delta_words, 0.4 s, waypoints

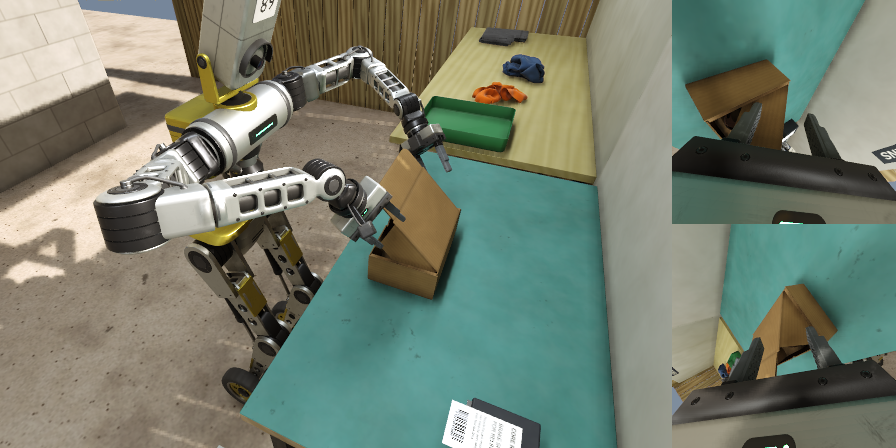R 99 525 598, 61 76 24, -63 65 -43, 60. L 268 586 898, 37 62 -69, 61 -72 -33, 60. Base. Camera 745, -1 65 76, 100 1 0

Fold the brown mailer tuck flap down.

R left 6 up 33 near 15 tipnear 12 ccw 9 tipleft 7 open 50 L right 56 down 12 away 4 tipnear 3 ccw 31 tipleft 12 open 34 B500500500
